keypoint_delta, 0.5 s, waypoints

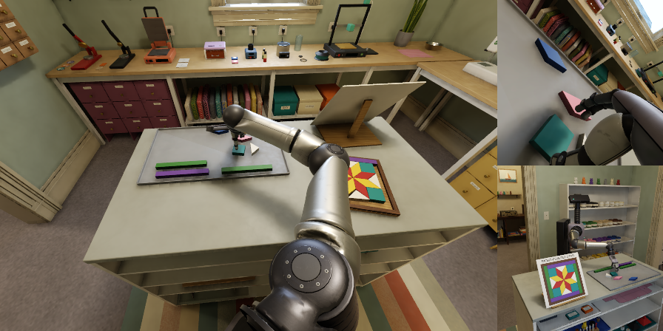R -43 495 593, 0 100 0, 11 0 99, 60, tips 12 3 104, 20 76 106, 5 75 105, -9 34 55. Base. Head -50 47. Camera 556, 0 73 68, 100 0 0

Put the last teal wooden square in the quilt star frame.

R502522499498500495499501504t500500500i500500500m500500500r500500500 B500500500
